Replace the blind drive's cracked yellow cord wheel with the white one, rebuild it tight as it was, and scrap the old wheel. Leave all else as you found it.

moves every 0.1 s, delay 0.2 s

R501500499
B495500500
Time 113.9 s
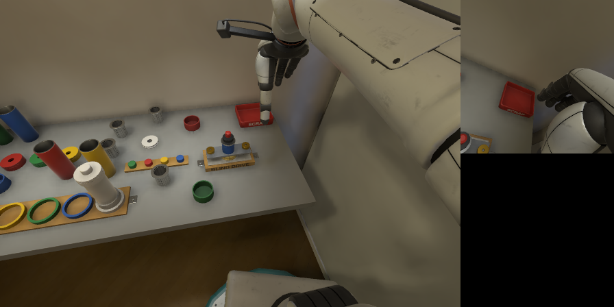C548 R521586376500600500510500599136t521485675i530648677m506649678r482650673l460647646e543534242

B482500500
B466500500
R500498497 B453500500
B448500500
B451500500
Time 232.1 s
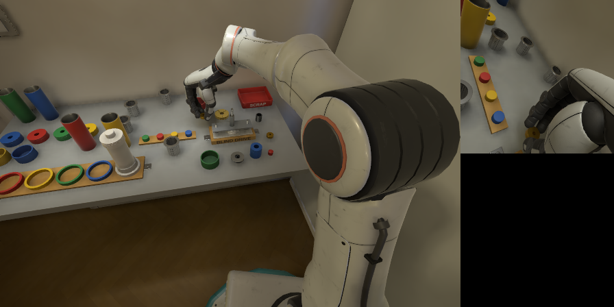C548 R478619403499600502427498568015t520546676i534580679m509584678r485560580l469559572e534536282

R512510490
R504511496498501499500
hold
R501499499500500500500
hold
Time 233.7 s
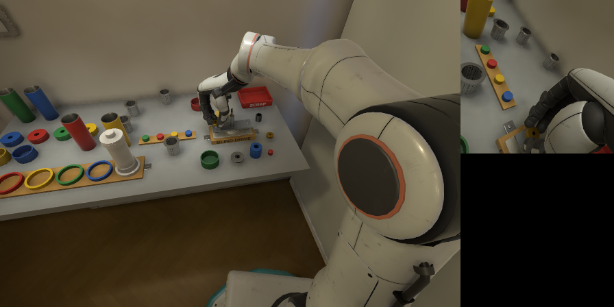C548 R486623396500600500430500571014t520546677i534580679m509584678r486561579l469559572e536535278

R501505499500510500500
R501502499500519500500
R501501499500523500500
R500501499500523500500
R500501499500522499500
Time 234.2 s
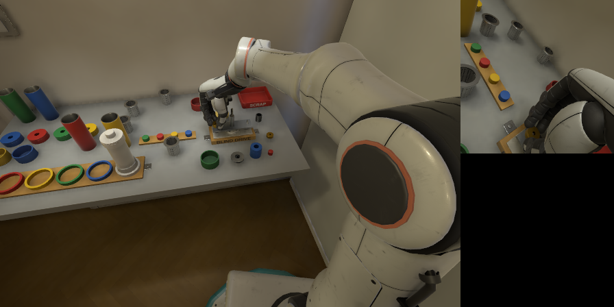C548 R486624397499600500445500583014t520546677i534580678m509583678r486561579l469559572e535534274

R500501499501519499500
R500501499501512499500
Rt504516495
hold
hold
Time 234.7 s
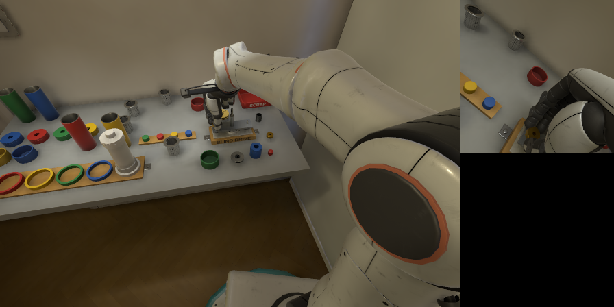C548 R486624397500600500473499596014t520546677i534579678m509583678r486561579l469559572e535534271

Rt502511497i499495498m500496498
Rt500503500i500499500m500499500
Rt500499500i500501500m500501500
R501501499t500499500i500502500m500502500
Rt500498500i500502500m500502500
Rt500498500i500503500m500502500
Rt501494500i500509500m500507500r500499502l500499502
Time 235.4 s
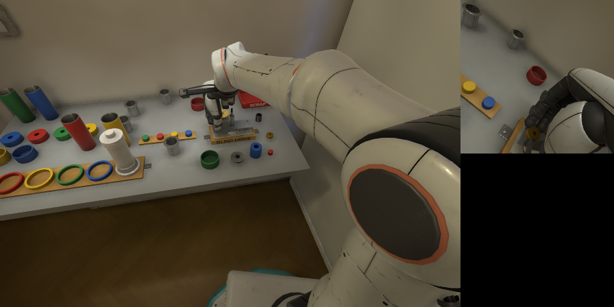C548 R486625397500600500473500596020t520543677i534582679m509586678r486561579l469559572e535534271

Rt501490500i499515500m500512500r500499505l501496504
Rt501489500i500516500m500513500r500498505l500499506
Rt501494500r500498509l501499504
Rt501499500r500498507l501499508
Rr500501505
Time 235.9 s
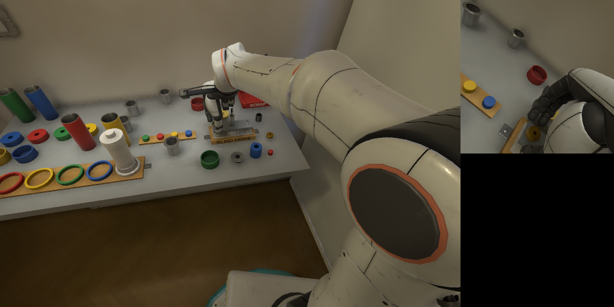C548 R486625396500600500473500596048t521532677i534600679m509601678r486558588l469557578e535534271

Rr500500503l501499504
Rl501500502
R500499501500497500500r500499502
R498500507500490500500
R494500511500485501500r500499501
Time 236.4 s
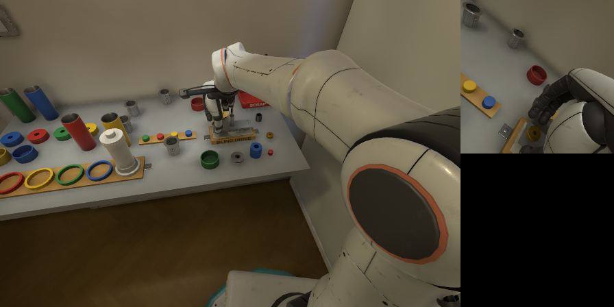C548 R486625397500600500471500596047t521533677i534601679m509601678r486558593l470555585e535534272

R485500509500484501500
R479499507500486500500
R481499514t501505499
R492499523501498501500t500508499
R510499524t497509498
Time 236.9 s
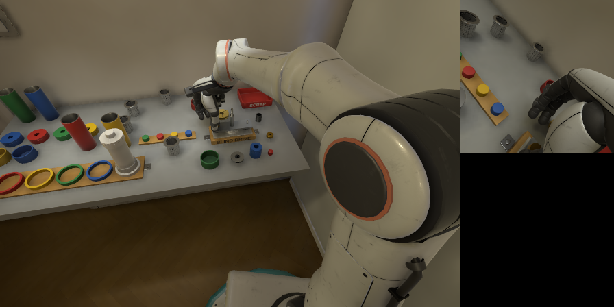C548 R478625404501600499450501587052t526527677i534601679m509601678r486557594l470555585e532536281

R523498516t493507498
R529499499t489502499
R521500482t492497500
R505499475t497496501
R490499477t500496501
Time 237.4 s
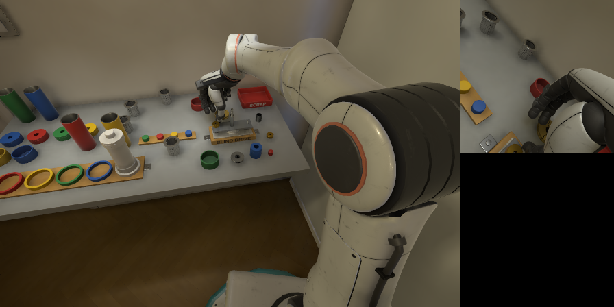C548 R487625404500600501450499586043t517537675i534601679m509601678r486557594l470555585e534536281

R479500487t503495502
R475500499499500500500t507498501
R481499514t509505500
R491499523t507511499
R508498525t501514499
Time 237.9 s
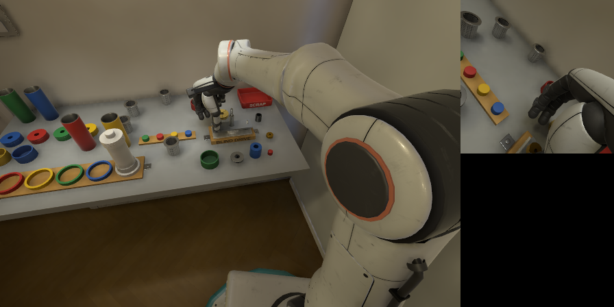C548 R478625403500600500450500587057t525523678i534601679m509601678r486557594l470555585e532536281

R522498517t496511499
R529499500t489508499
R524499484t490499500
R509500477t494494501
R495500479t498491501
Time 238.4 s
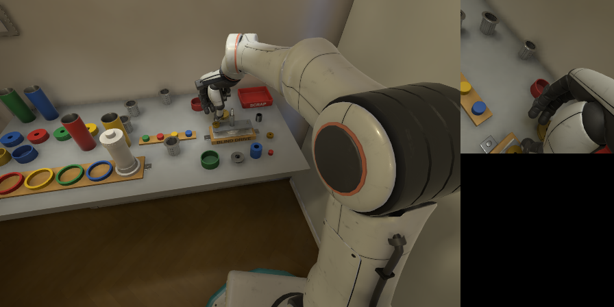C548 R487625406500600500450500587037t520543675i534601679m509601678r486557594l470555585e534536282

R484500485t502492501
R478499493t505495501
R477499505t508500500
R482499516t509506500
R493499523t505512499
